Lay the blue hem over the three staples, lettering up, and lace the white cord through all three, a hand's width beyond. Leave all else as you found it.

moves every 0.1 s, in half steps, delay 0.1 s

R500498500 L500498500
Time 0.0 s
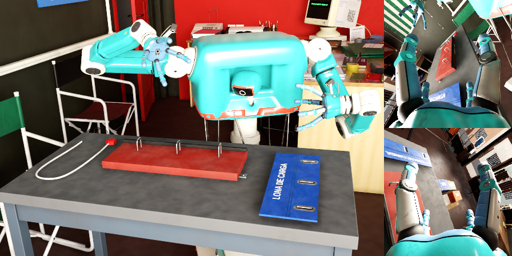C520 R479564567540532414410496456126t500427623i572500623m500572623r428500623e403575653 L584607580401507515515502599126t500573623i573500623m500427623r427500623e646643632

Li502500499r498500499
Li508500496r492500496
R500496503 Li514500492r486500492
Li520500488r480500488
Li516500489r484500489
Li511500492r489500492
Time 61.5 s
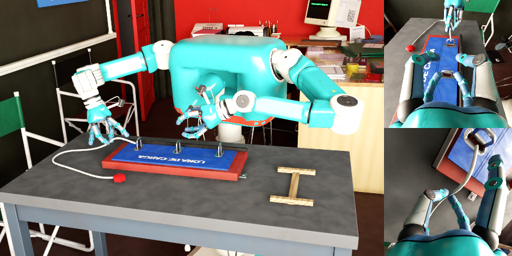C520 R422634588529595486451503413003t500492623i586500616m500509623r410500614e395594666 L489616570410539518486435575044t500529623i529500623m500471623r472500623e607602542

hold
R510496500
R523496497499500498500
R532498495
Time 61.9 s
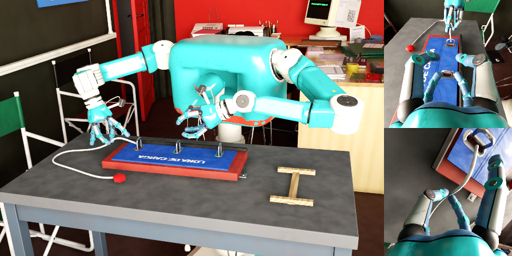C520 R424634588530595486451503413003t500492623i586500616m500509623r412500615e395594665 L489616570410539518486435575044t500529623i529500623m500471623r472500623e607602542

R533498497500500500500
R535498495502500503500
R535500495504500505500
R535502495501500504500
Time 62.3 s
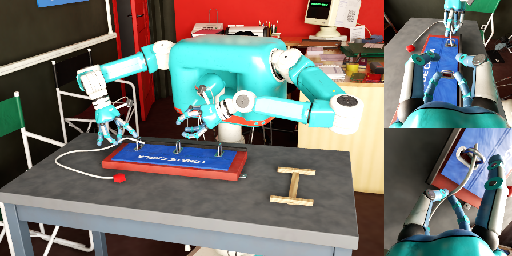C520 R431634587528595487451503413003t500492623i586500616m500509623r412500615e397595662 L489616570410539518486435575044t500529623i529500623m500471623r472500623e607602542

R532502495501500504500
R532500492
R534498491
R532496492
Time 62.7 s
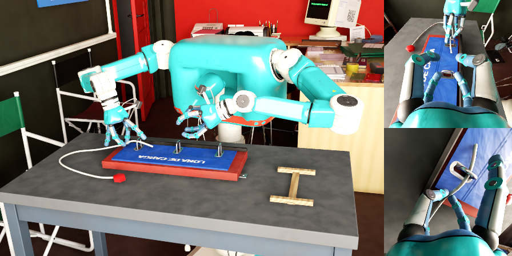C520 R438635585526596488451503413003t500492623i586500616m500509623r412500615e399595658 L489616570410539518486435575044t500529623i529500623m500471623r472500623e607602542

R529496492
R521498494
hold
hold
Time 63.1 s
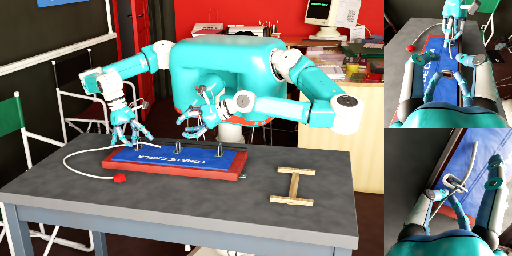C520 R442635583526596488451503413003t500492623i586500616m500509623r412500615e400596655 L489616570410539518486435575044t500529623i529500623m500471623r472500623e607602542

Rr496500497
Rt500501498i502500499m500497498
Rt500497499i506500496m500501499
Rt500494500i509500493m500505500r497500497
Rt500494501i508500493m500506501r497500497
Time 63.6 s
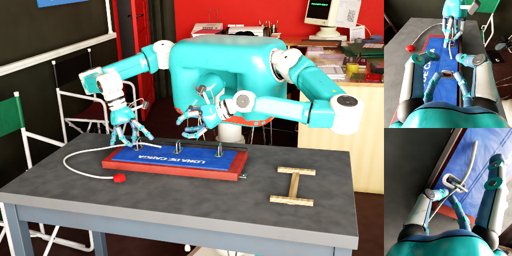C520 R442635583526596488451503413005t500490622i589500614m500509622r409500613e400596655 L489616570410539518486435575044t500529623i529500623m500471623r472500623e607602542

Rr497500497
hold
Rt500499500
hold
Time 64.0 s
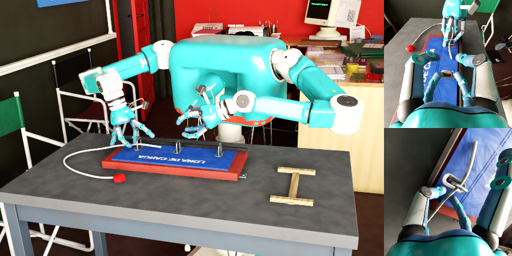C520 R442635583526596488451503413016t500485623i596500608m500515623r409500613e400596655 L489616570410539518486435575044t500529623i529500623m500471623r472500623e607602542

Ri500500501
hold
R501494502t500498500i500500501m500502500 Lt500498500i498500500m500502500r502500500
R500482503t500493500m500507500 L493498503497500490500m500503499r503500499
R497464502 L479500506493502475500t500493498i490500497m500510497r510500497
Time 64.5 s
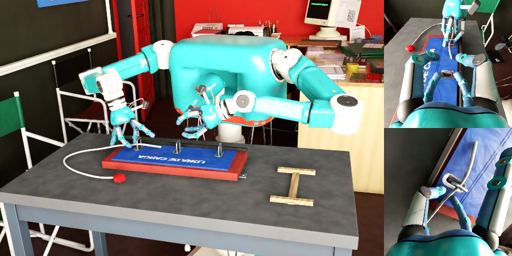C520 R442635583526596488451503413018t500484623i596500608m500515623r409500613e400595655 L489616570410540517485435575043t500528623i528500623m500472623r472500623e606601541

R482448507494500499500i501500499 L468502508489504460500t500497500i497500500m500503500r503500500
R466438515488502497500 L462504510487504449500t500494498i492500498m500507498r507500498
R442444526478504495500 L459504512486506444500t500501501i502500502m500498502r498500502
R421456532471506492500 L456504512486506444500t500497499i496500499m500504499r504500499
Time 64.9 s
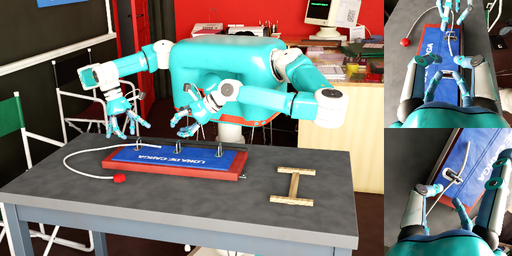C520 R438625584527595484450499413029t500478623i595500610m500521623r409500613e398591658 L484617571424563516472446579033t500523622i523500622m500477622r478500622e591593537

R411462536467508491500 L453504512486506444500t500502502i503500502m500497502r496500502
R411462536464508490500e477496613 L452506513486506444500t500502501i502500501r497500501
R411462536464506490500 L447508514488504446500
R412462537465506492500 L441512516486504447500
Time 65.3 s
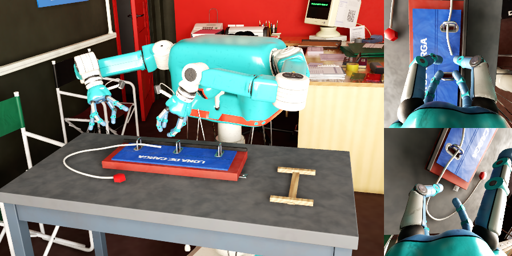C520 R417615592531585457445480419030t500478623i595500610m500522623r409500613e391590686 L473620573461592510456472585034t500524623i524500623m500477623r476500623e556577540

R412464534467506491500 L438516519484504448500
R415466532467506491500 L437518520485502453500
R430470528473506491500 L453524515491502469500
R451478522479504493500 L475528507494500487500
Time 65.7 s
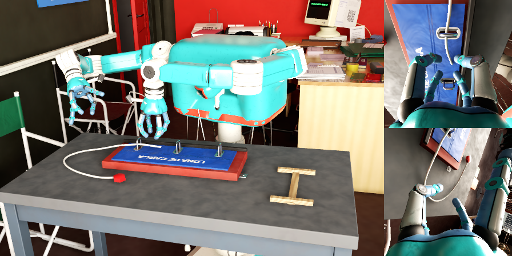C520 R399608599534569437439465429030t500478623i595500610m500522623r409500613e391591702 L460624577497600502453497588036t500525623i524500623m500476623r475500623e530573556

R475486510 L493522501
hold
hold
hold
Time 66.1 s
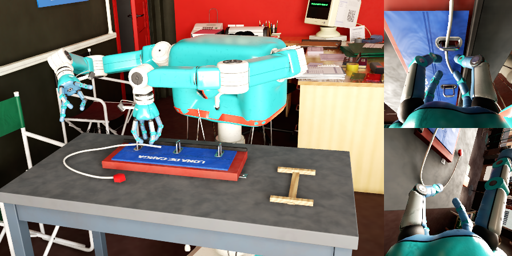C520 R394606600535564432438461432030t500478623i595500610m500522623r409500613e392592704 L459628577500600500452500588036t500525623i524500623m500476623r475500623e528574558

L501498502500500500500
hold
hold
R503498500
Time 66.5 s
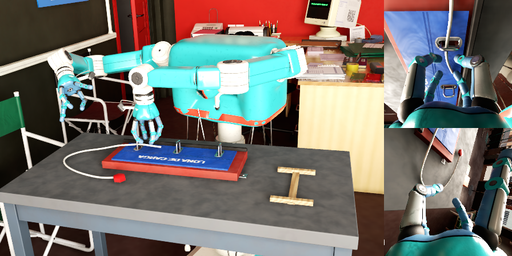C520 R394606600535565432438462432030t500478623i595500610m500522623r409500613e392592704 L459628577500600500452500588036t500525623i524500623m500476623r475500623e528574558

hold
L500496500
hold
hold
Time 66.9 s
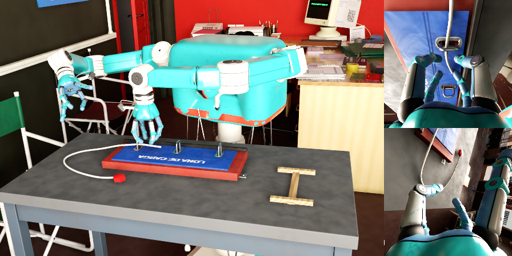C520 R394606600535565432438462432030t500478623i595500610m500522623r409500613e392592704 L459628577500600500452500588036t500525623i524500623m500476623r475500623e528574558

L500502500500484500500t500495500i495500500m500505500r505500500
L499510498500470500500
L499518498500472500500t500495500i495500500m500505500r505500500
L497520500500482500500t500492500i495500500m500506500r508500500
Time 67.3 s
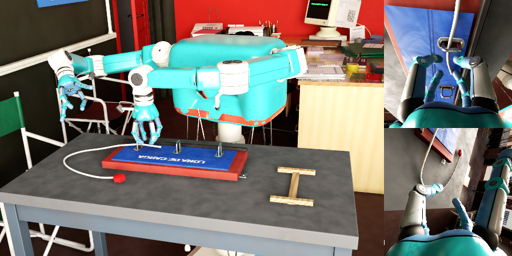C520 R394606600535565432438462432030t500478623i595500610m500522623r409500613e392592704 L458630577500600500441500581028t500521623i521500623m500479623r479500623e528576558

L498512501500490500500t500495500i495500500m500505500r505500500
L501504502t500495500i495500500m500506500r505500500
Lt500495500i494500500m500506500r505500500
Lt500498499i497500499m500503499r502500499
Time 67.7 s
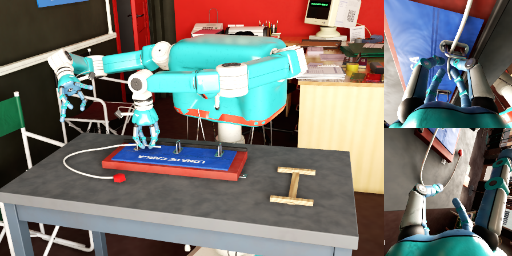C520 R394606600535565432438462432030t500478623i595500610m500522623r409500613e392592704 L458633577500600500436500577016t500515623i516500623m500485624r485500623e528577558

Lt500494497i491500496m500509496r509500496
L503494500500502500500t500498499i497500499m500504499r503500499
L514490499500510500500t500493498i490500496m500510496r509500496
L526486497498520501500t500489494i484500491m500516491r515500491
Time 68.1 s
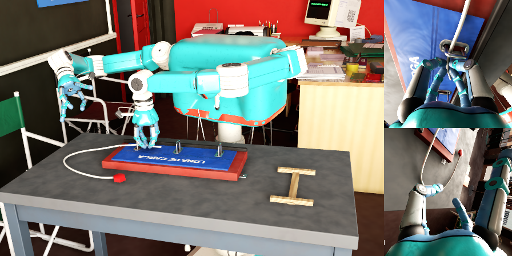C520 R394606600535565432438462432030t500478623i595500610m500522623r409500613e392592704 L458632577500600500437500578010t500512623i512500623m500489623r488500623e529576557

L538486493500532500500t500487493i481500489m500519488r518500489
L544488491500538500500t500489494i484500490m500516490r515500491
L545492489500526500500t500490495i486500492m500514491r514500492
L539496492500510500500t500491495m500513492
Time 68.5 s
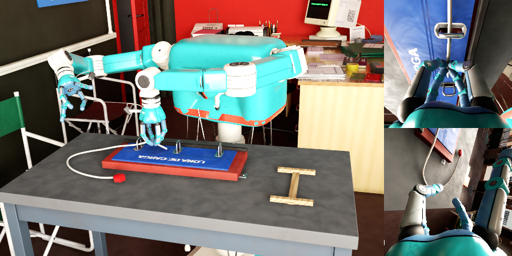C520 R394606600535565432438462432030t500478623i595500610m500522623r409500613e392592704 L466630575500600500456500590005t500510622i510500622m500491622r490500622e536575551

L523498494i487500493r513500493
L509498498i488500493m500512493r512500493
Lt500492496r512500494
Li489500494m500511494r511500494
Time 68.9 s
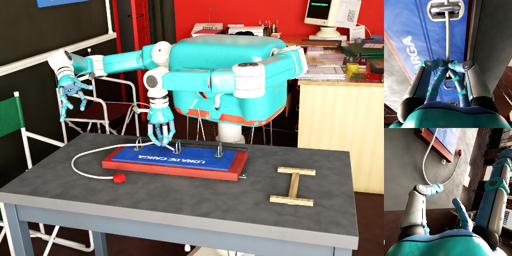C520 R394606600535565432438462432030t500478623i595500610m500522623r409500613e392592704 L471630574500600500458500591005t500510622i510500622m500491622r490500622e539575549

Lt500493496
Li490500494m500510494r510500494
L501496502499500498500t500494497i491500495m500509495r509500495
L501492502498498494500
L500488503496494488500
L499486506496494485500
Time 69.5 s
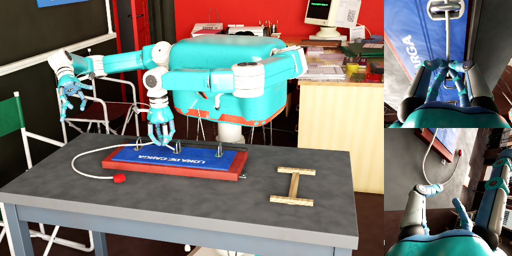C520 R394606600535565432438462432030t500478623i595500610m500522623r409500613e392592704 L471629574503600499457502590005t500510622i510500622m500491622r490500622e537574551

L499488506496494485500
L501490504497496490500
Lm500508495
hold
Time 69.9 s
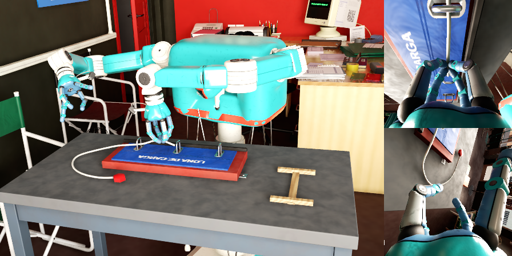C520 R394606600535565432438462432030t500478623i595500610m500522623r409500613e392592704 L471628574512599497454508588005t500510622i510500622m500491622r490500622e533573554

hold
L516500498
L529504492m500509495
L534510491i490500495
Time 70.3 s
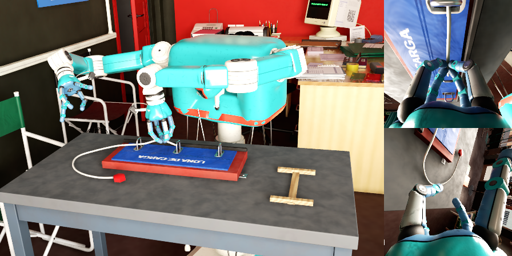C520 R394606600535565432438462432030t500478623i595500610m500522623r409500613e392592704 L474628573512599497454508588005t500510622i510500622m500491622r490500622e536573551

L526514494
L516510498t500496498i493500497m500506497r506500497
Lt500501500i499500500m500499500r501500500
Lt500504501i503500501m500495501r497500501
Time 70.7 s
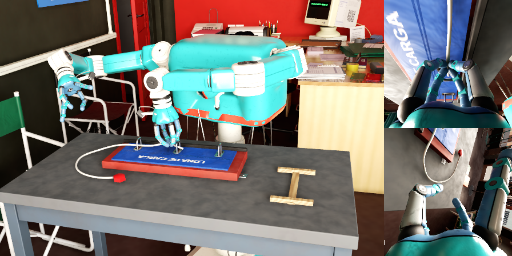C520 R394606600535565432438462432030t500478623i595500610m500522623r409500613e392592704 L477631572512599497454508588006t500510622i511500623m500491622r489500622e539574549

Lt500504501i504500501m500494501r496500501
Lt500503500m500494501r495500501
L501494502t500505500i505500500m500494501r495500501
L497484502t500504500r496500500
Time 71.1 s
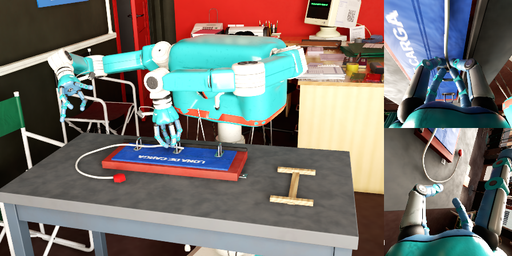C520 R394606600535565432438462432030t500478623i595500610m500522623r409500613e392592704 L477631572512599497454508588017t500515623i515500623m500485623r485500623e539574549

L490472503500500503500t500504500i504500500m500496500r496500500
L468472511502498509500t500508500i509500500m500492500r491500500
L446478515503498513500r492500500
L434486520504498515500t500505500i506500500
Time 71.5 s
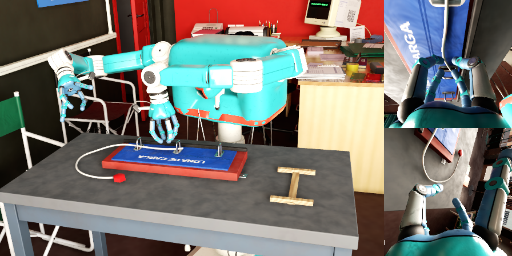C520 R394606600535565432438462432030t500478623i595500610m500522623r409500613e392592704 L472626574508600498453506588029t500521623i520500623m500479623r480500623e537572550

L434494520504498515500
L448502516
L466506512
L483504508
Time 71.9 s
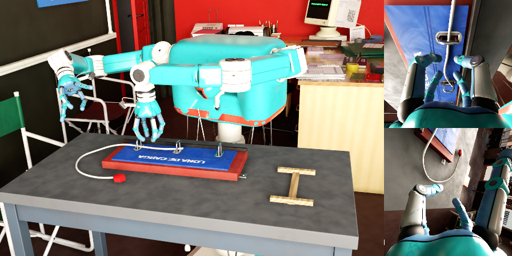C520 R394606600535565432438462432030t500478623i595500610m500522623r409500613e392592704 L459626577501600500452500588036t500525623i525500623m500475623r475500623e528573558

L495500504
hold
hold
L499512498500514500500t500496500i495500500m500504500r504500500
L498528494500524500500t500495500m500505500r505500500
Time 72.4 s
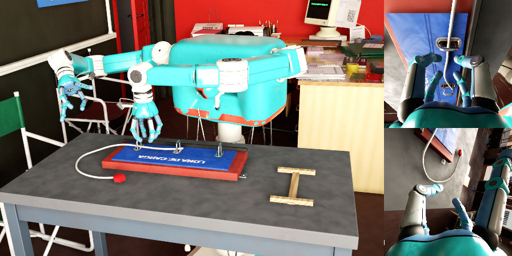C520 R394606600535565432438462432030t500478623i595500610m500522623r409500613e392592704 L458627578500600500453500588036t500525623i525500623m500475623r475500623e528574559

L498534497500518500500t500495500i494500500m500505500r505500500
L500528500501508502500t500495500i494500500m500505500r505500500
L501516502t500499499i497500499m500503499r502500499
Lt500494497i491500496m500509496r509500496
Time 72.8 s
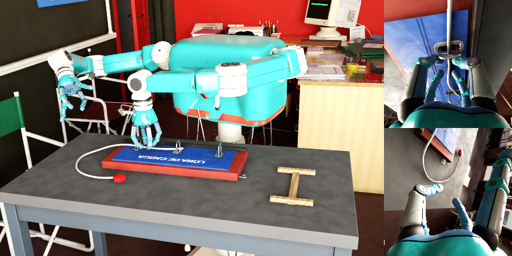C520 R394606600535565432438462432030t500478623i595500610m500522623r409500613e392592704 L457634577500600501463500593024t500518623i518500623m500481623r481500623e528577559

L501500502t500498500i497500499m500503499r503500499
Lt500494498i492500497m500508497r508500497
Lt500492497i489500495m500511495r511500495
Lt500489495i484500492m500515492r515500492
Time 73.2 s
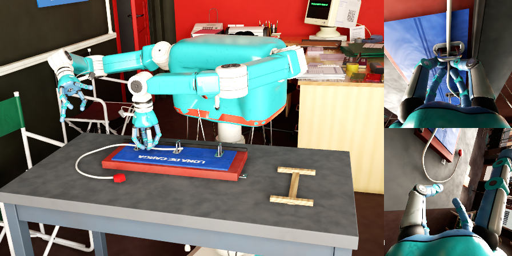C520 R394606600535565432438462432030t500478623i595500610m500522623r409500613e392592704 L457634577500600501463500593013t500514621i512500621m500487621r487500621e528578559

Li487500493m500512493r513500493
L504496499t500494497m500509495r509500495
L520494497498498501500m500509495
L539492494498496501500i490500494m500510495r508500496
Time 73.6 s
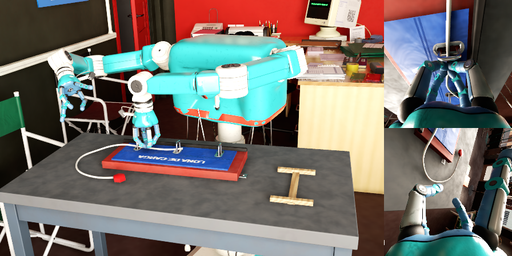C520 R394606600535565432438462432030t500478623i595500610m500522623r409500613e392592704 L458634577500600500463500593001t500508619i506500618m500493618r494500617e529577557

L558492489500494500500t500495497
L568494486t500494497
L564496487t500506504i507500504m500493504r492500505
L551498490499498498500i509500504
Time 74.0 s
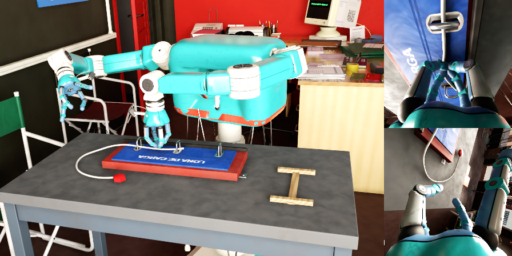C520 R394606600535565432438462432030t500478623i595500610m500522623r409500613e392592704 L471633574499600500460500592002t500508619i506500619m500493619r494500618e540576548

L529498495i508500504
L510494497t500507501i509500502m500492502r492500502
L502478499t500512500i512500501m500485501r488500501
L503458500m500485501
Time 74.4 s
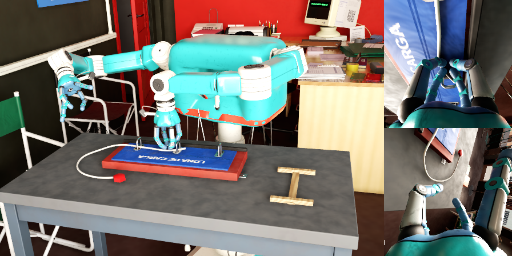C520 R394606600535565432438462432030t500478623i595500610m500522623r409500613e392592704 L476633573500600500460501591018t500516623i515500623m500485623r485500623e543575546

L519442495500494500500m500492500
L540440486500488500500t500502500i504500500r496500500
L564466477500488500500
L577500477500490500500m500501500
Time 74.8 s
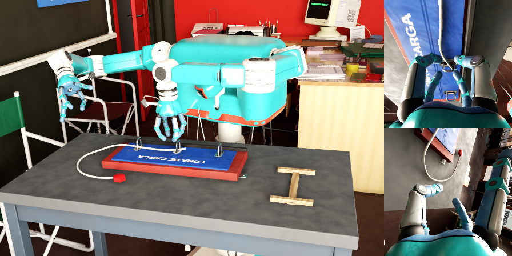C520 R394606600535565432438462432030t500478623i595500610m500522623r409500613e392592704 L481622570500600499455500589037t500525623i524500623m500475623r476500623e551570543

L557522485
L526528494
L507520499
hold
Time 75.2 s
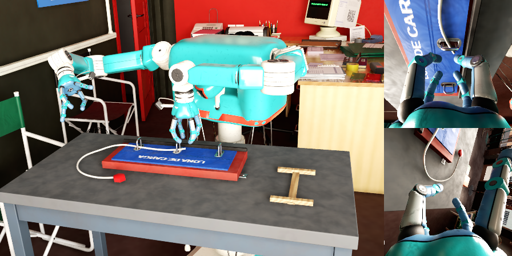C520 R394606600535565432438462432030t500478623i595500610m500522623r409500613e392592704 L491626568500600500452500588036t500525623i525500623m500475623r475500623e558573539

L501500502
hold
hold
hold
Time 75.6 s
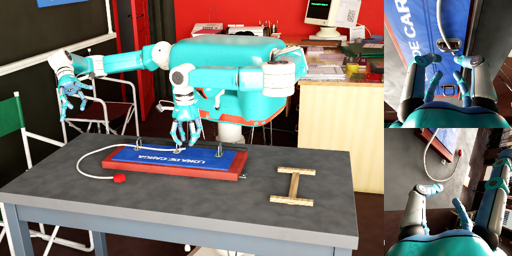C520 R394606600535565432438462432030t500478623i595500610m500522623r409500613e392592704 L491627568500600500452500588036t500525623i525500623m500475623r475500623e558573540

L497480502
L485464504
L454464513
L422474521
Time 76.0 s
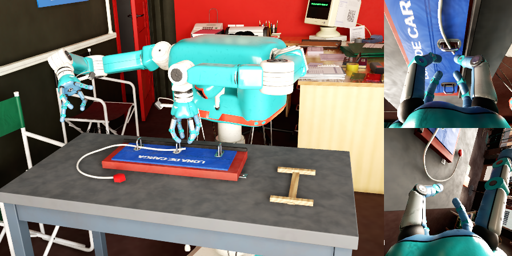C520 R394606600535565432438462432030t500478623i595500610m500522623r409500613e392592704 L489623568500600500452500588036t500525623i525500623m500475623r475500623e554570541

L404490528
L401504530
L404510531
L411512530
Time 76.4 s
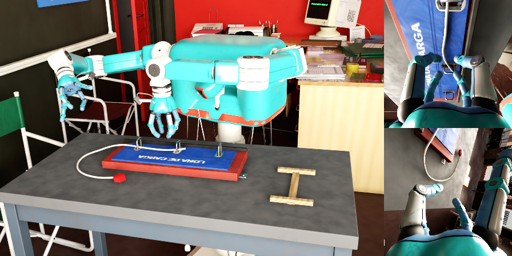C520 R394606600535565432438462432030t500478623i595500610m500522623r409500613e392592704 L468622574501600500452500588036t500525623i525500623m500475623r475500623e535571553

L441520519
L473528508
L494520502
hold
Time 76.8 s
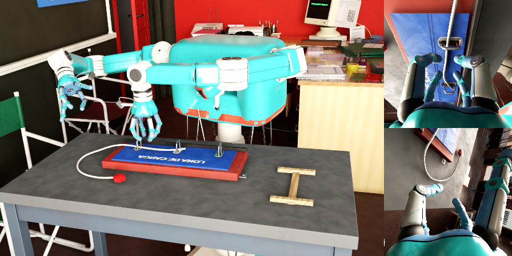C520 R394606600535565432438462432030t500478623i595500610m500522623r409500613e392592704 L458627577500600500452501588036t500525623i525500623m500475623r475500623e527573559

hold
hold
hold
L500512497500512500500t500495500i495500500m500504500r505500500
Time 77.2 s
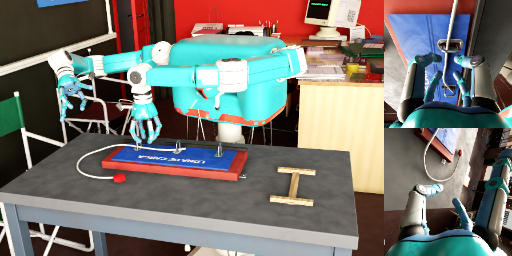C520 R394606600535565432438462432030t500478623i595500610m500522623r409500613e392592704 L457627577500600500452500588036t500525623i525500623m500475623r475500623e528573559

L501526494500524500500
L500532497500518500500m500504500
L500528500500508500500t500495500i495500500m500505500r505500500
L501516502i495500500r504500500
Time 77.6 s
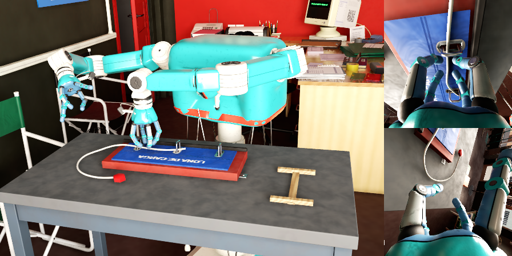C520 R394606600535565432438462432030t500478623i595500610m500522623r409500613e392592704 L457633576500600500462500593027t500520623i520500623m500479623r480500623e527577559

Lt500499500i499500500m500501500r501500500
Lt500494497i491500496m500509496r509500496
Lt500489495i484500492m500516492r516500492
Lt500487493i481500490m500519490r519500490
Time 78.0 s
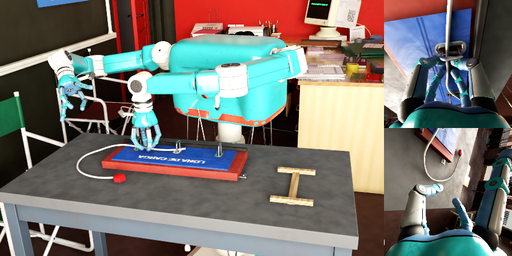C520 R394606600535565432438462432030t500478623i595500610m500522623r409500613e392592704 L457634576500600500463500593011t500513621i512500620m500488620r488500620e528577559

Lt500491496i487500493m500513493
L501498502i489500494r510500495
Li489500494
Lt500493496m500510495
Li488500494r511500494
Lt500492496
hold
Li488500493m500511494
L503496500t500492496i487500493r511500494
L507492499
